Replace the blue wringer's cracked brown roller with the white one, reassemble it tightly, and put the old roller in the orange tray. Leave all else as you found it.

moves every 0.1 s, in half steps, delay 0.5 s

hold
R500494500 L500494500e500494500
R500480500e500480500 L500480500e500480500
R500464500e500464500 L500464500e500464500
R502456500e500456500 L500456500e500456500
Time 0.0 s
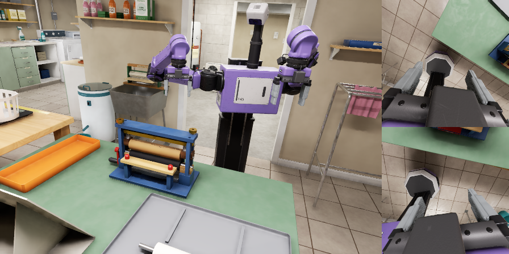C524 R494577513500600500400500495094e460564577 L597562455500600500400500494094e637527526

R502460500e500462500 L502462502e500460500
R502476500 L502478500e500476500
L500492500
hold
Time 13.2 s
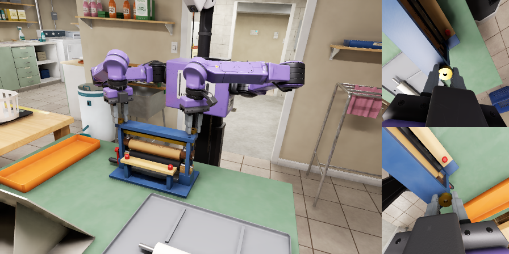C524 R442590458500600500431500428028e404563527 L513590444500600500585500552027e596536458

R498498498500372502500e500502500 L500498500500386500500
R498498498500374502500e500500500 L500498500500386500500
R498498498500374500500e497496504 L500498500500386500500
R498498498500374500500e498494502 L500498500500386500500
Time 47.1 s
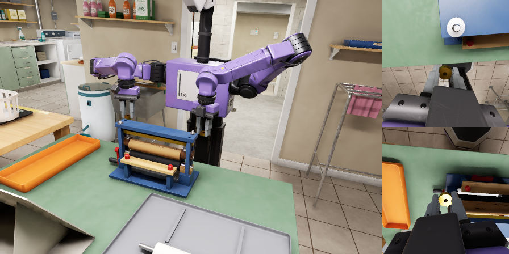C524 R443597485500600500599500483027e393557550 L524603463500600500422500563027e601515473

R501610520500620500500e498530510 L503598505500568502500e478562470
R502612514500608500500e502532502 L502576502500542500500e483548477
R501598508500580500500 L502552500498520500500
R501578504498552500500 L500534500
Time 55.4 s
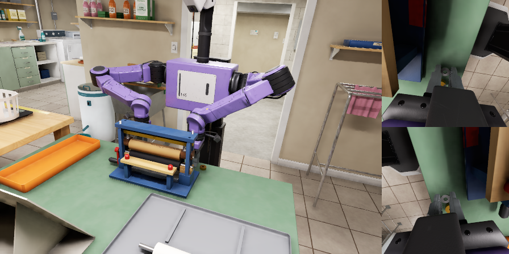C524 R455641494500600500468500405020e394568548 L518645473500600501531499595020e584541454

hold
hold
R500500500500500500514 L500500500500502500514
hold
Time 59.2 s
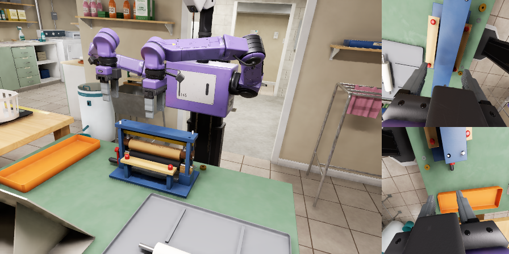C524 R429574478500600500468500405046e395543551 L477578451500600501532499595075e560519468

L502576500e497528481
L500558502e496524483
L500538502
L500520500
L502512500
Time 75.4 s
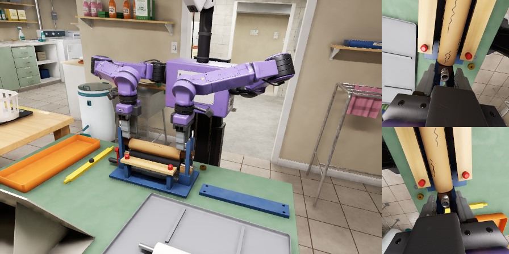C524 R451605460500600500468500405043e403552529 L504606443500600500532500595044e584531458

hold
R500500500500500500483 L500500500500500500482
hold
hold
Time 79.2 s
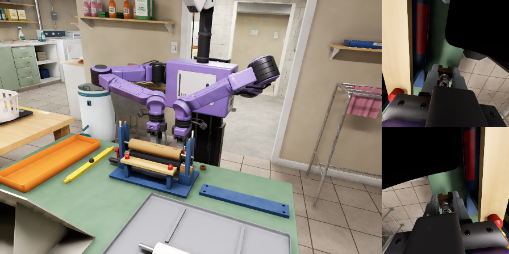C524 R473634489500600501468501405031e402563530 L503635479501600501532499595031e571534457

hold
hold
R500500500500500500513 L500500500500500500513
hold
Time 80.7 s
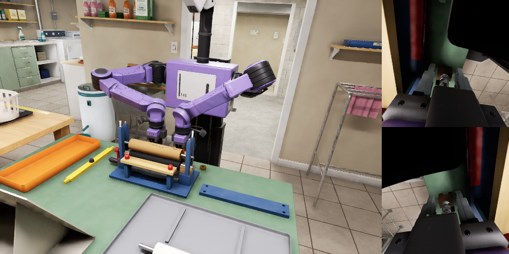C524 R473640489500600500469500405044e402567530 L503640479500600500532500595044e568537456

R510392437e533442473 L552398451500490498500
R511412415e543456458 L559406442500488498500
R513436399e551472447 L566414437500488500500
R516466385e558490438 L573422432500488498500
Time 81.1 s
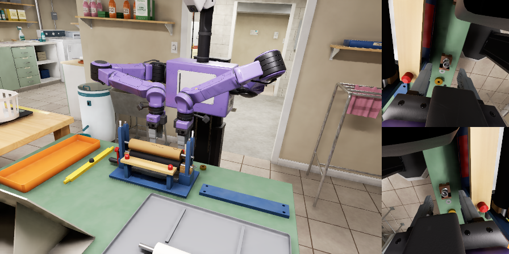C524 R473624488500600500468500405056e402556531 L505624478500600500529500596056e578528459

R516492383e560506436 L578430427500488498500
R513512401e553516445 L580436425500488498500
R507520426e541518460 L581442421500488498500
R504516460e524514477 L583448422500488498500
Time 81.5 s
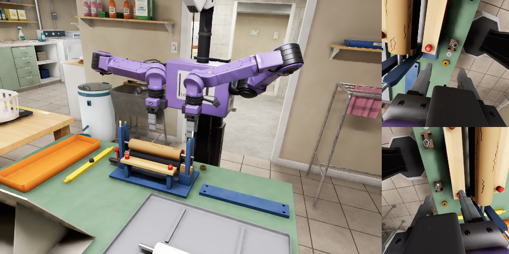C524 R474601477500600500469500405056e407545527 L514603468500600500523500597056e595523465

R500508484498500502500 L585454420500488498500
L587458418500488498500
L590462417500488498500
L590466417500490498500
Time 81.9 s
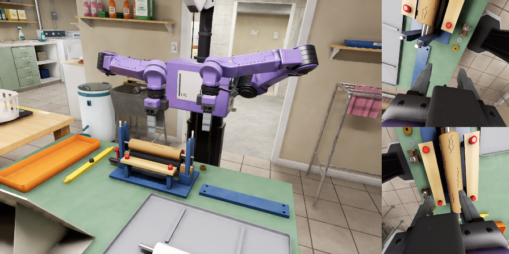C524 R477597456501600501469501405056e417545515 L528589455499600500516500599056e610524471

L590472415498490498500e521520505
L590476417498492498500
L587480418498492498500
L573484432500494498500
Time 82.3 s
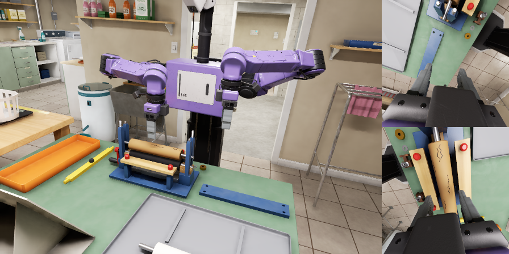C524 R478599451500600501469501405056e421546512 L543580441499600500508500600056e620528475

L557490448
L531496470498498498500
L514498486
hold
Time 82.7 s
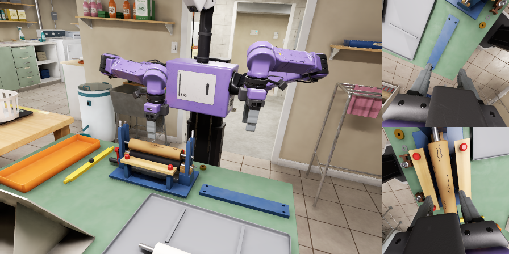C524 R478599451500600500468500405056e420546512 L559574425499600500502500600056e625531477

hold
hold
R500518500
R498536500
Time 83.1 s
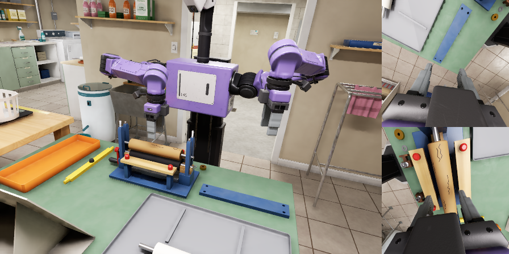C524 R478599451500600500469500405056e420546512 L570572415499600501500499600056e625532477

R498552500
R498554500e494534497
R500554500e497536495
R500550500
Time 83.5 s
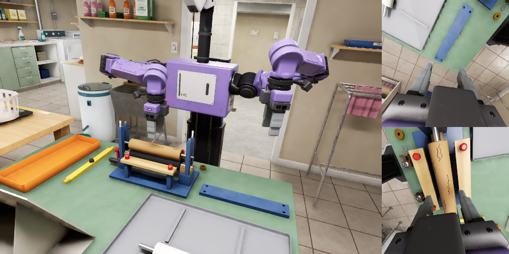C524 R478599451500600500468500405056e420546512 L571572415500600500499500600056e625532477

R500540500
R500528500
R500518502
R500512500
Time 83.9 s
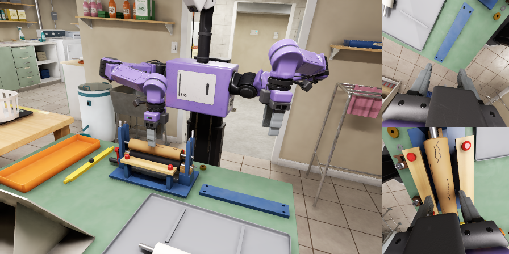C524 R477607451500600501468500405056e420550512 L571572415500600500499500600056e625532477

hold
R500502500500502500500
hold
R500500500500500500479
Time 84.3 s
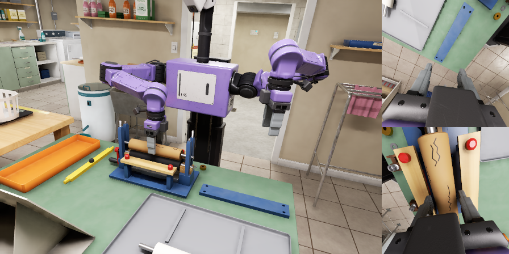C524 R477615451500600501468500405056e420555511 L571572414500600500499500600056e625532477

hold
hold
hold
hold
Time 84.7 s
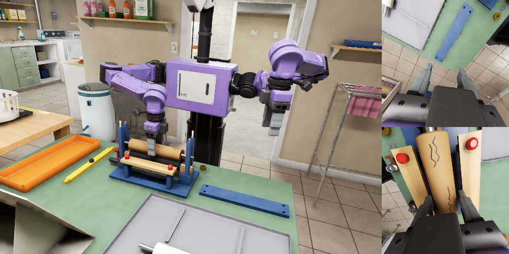C524 R477617451500600500468500405056e419556511 L571572414500600500499500600056e625532477

hold
R500472500
R500444500e502474502
R500414500e501460506
R500402500498500500500e505454505
R502396500e507446507
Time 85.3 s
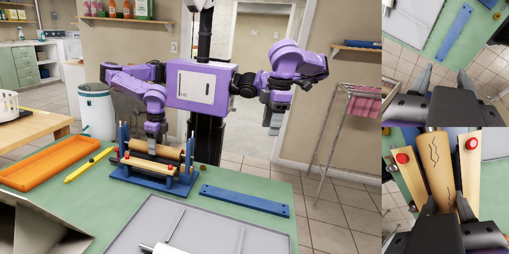C524 R477617451500600500468500405044e420556511 L571572415500600500499500600056e625532477

R500392500e509442509
R491394503500506500500e508442513 L500500502
R475398502500514500500e501446520
R442418509500524500500
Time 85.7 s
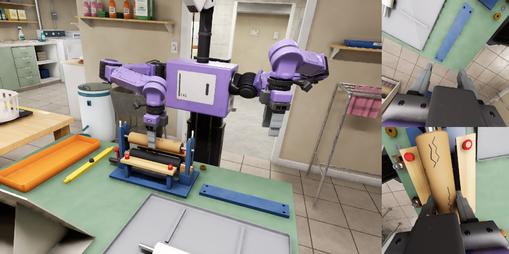C524 R477607451500600501468501405044e420552512 L571572414500600500499500600056e625532477

R409438512500534500500
R382466518500542500500e444484560
R372486519500548500500e440500564
R370504518500552500500
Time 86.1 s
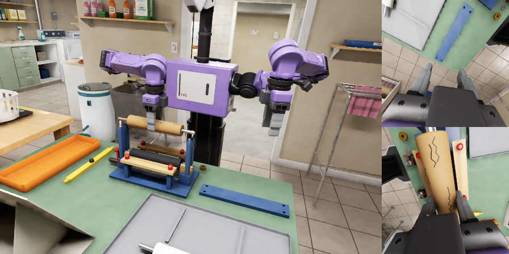C524 R477591451500600500467500406044e421542513 L571572414500600500499500600056e625532477

R372514519500556500500
R372518519500558502500
R374522519500560502500e459518556
R374526519500562500500
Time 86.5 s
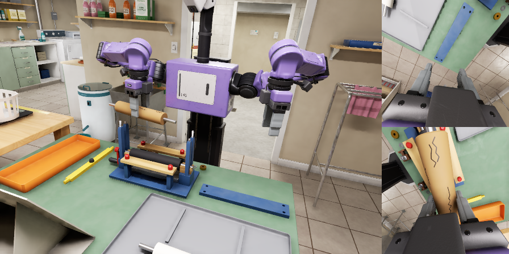C524 R460579454501600500446500416044e415536521 L571572414500600500499500600056e625532477

R374528519500562500500
R376530517500562500500
R378532518500560502500e478520537
R380534518500558502500e479528531
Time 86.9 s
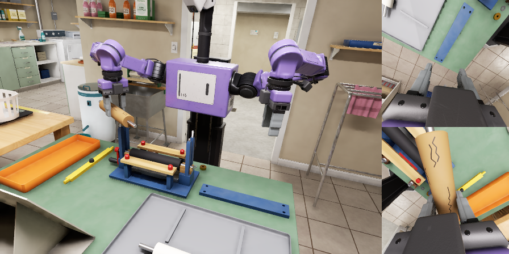C524 R436583457500600500420500440044e405537533 L571572414500600500499500600056e625532477

R380536518500556500500
R380538518500554500500
R380540518500550500500
R382540518500544502500
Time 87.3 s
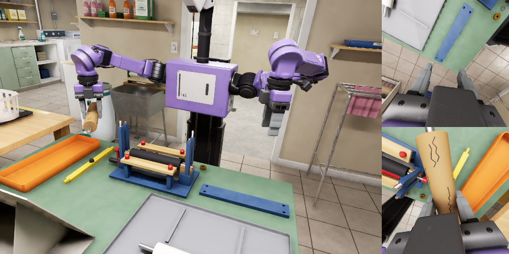C524 R413589460501600500403501476044e399541542 L570572414500600500499500600056e625532477

R386538517500540502500
R407532514500530502500e497524491
R429522511500520502500e499520492
R463510506e499514494
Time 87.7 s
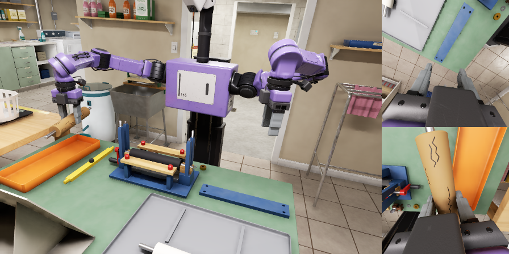C524 R390597464501600500401501512044e396546547 L570572415500600500499500600056e625532477

R486500502e501502496
Re500500498
hold
hold
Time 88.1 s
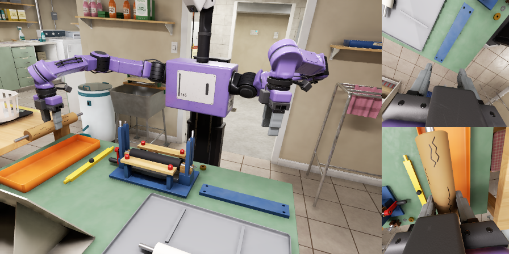C524 R370605467501600500406500535044e395549547 L570572415500600500499500600056e625532477

R504520501
R506550501
R506578501
R504588499
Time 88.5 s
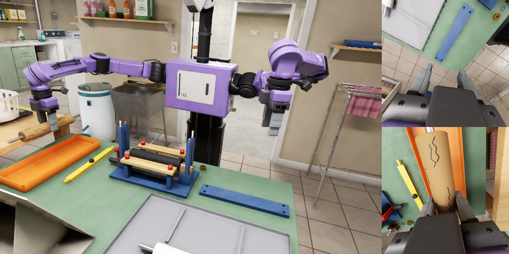C524 R367606467500600500407500537044e395551547 L571572415500600500499500600056e625532477

R504596499
R504596501
R504588503
R502574502e501532492
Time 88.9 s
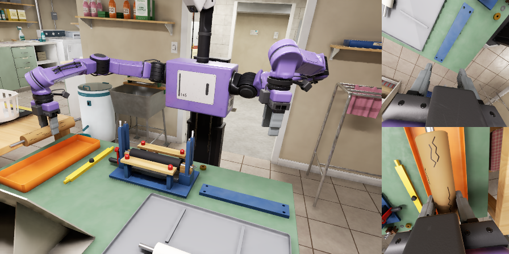C524 R367613467500600500407500537044e395552547 L571572415500600500499500600056e625532477

R502552502
R502532500
R502514498498500500500
R502504500
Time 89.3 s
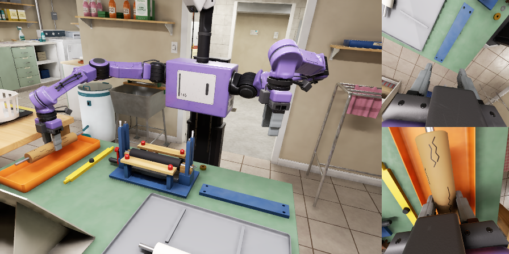C524 R368631467500600500407500537044e395558545 L570572414500600500499500600056e625532477

hold
R502496502
hold
hold
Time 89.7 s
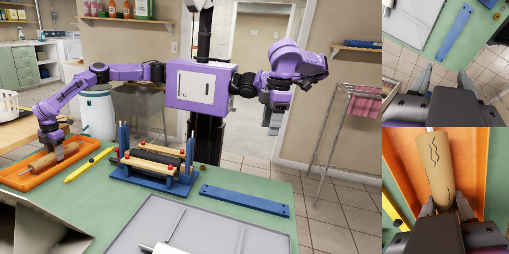C524 R367641467500600500407500537044e395563543 L570572414500600500499500600056e625532477

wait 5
R502498500500500500512
hold
hold
hold
hold
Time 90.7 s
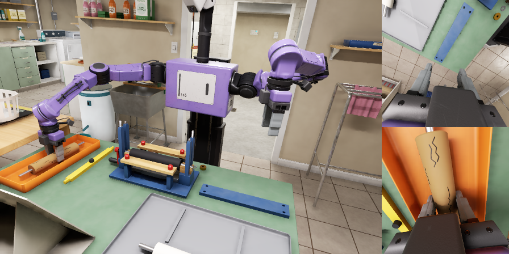C524 R368642467500600500407500537044e395563543 L570572414500600500499500600056e625532477

hold
hold
hold
R500474502
R502446502500498500500
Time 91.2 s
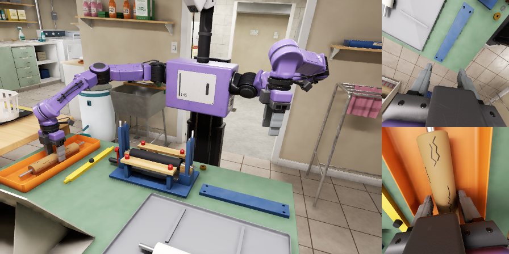C524 R368642467500600500407500537056e396563543 L571572415500600500499500600056e625532477

R510414502500488500500
R522398501500474500519
R540392502500462500500e493466529
R552394504500456500500e494470527
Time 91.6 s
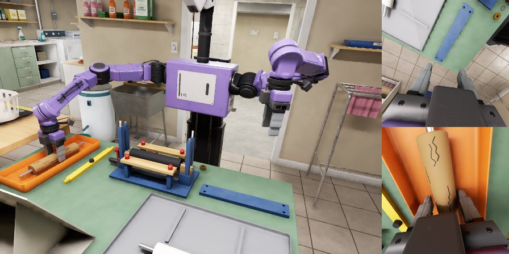C524 R368642467500600500407500537056e396563543 L571572415500600500499500600056e625532477

R566398506500450500500e496470528
R572402507502444500500e499470522
R578408508502440500500e500474514
R582412506502436498500
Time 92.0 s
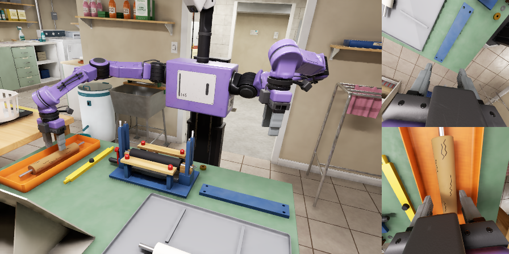C524 R370626468500600500404500528073e394558546 L571572415500600500499500600056e625532477

R586414507502434498500
R590416506502432498500
R592420508502432500500
R594422506502434500500
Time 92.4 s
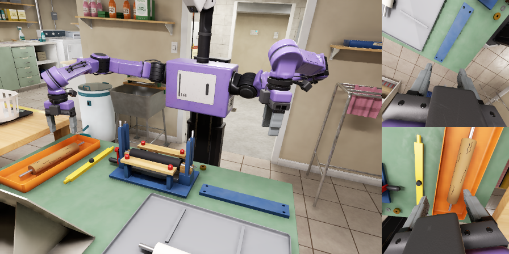C524 R382608469500600499400500496075e394552552 L571572415500600500499500600056e625532477

R594422506500436500500e510474485
R596424507500438498500
R598428509502440498500
R598430509502444498500
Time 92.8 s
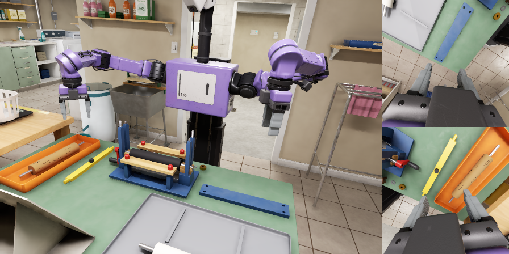C524 R398592470500600500411500455075e394547553 L571572415500600500499500600056e625532477

R598432509502450500500
R594436508500458500500
R580446506500470500500e524468475
R558460505500480498500
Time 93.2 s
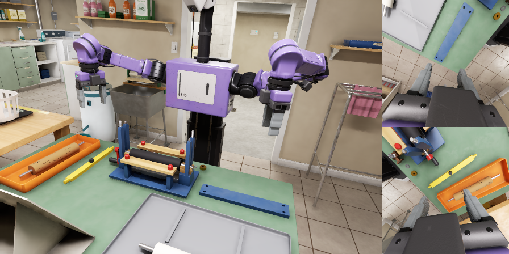C524 R415578471500600499435499424075e396542551 L571572415500600500499500600056e625532477

R532480503
R512492500500496498500
hold
R500500500
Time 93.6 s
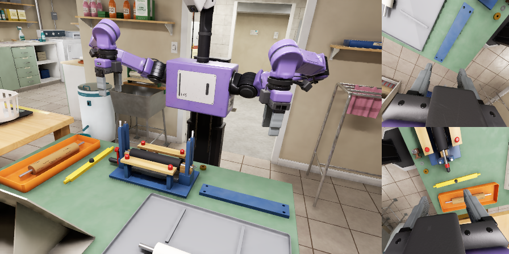C524 R433565472499600500462500408075e400534547 L571572415500600500499500600056e625532477

hold
B500500499
B500500491
B500500475
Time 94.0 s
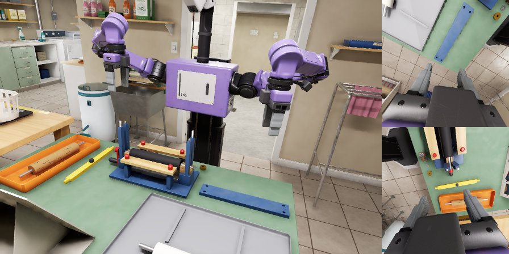C524 R439562472500600500468500405075e403531544 L571572415500600500499500600056e625532477

R498500502 L496500499 B500500457
R493500503 B500500442
L494498501 B500500434
L496498501 B500500431
B500500435
